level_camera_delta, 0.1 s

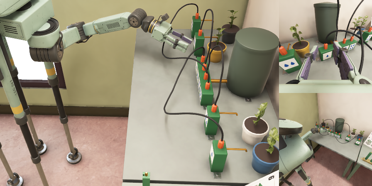R 193 772 1175, 86 27 -45, -46 0 -89, 45. Base. Camera 905, -1 67 74, 100 1 0

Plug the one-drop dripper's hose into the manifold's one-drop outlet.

R472470513508501517500 B500500500
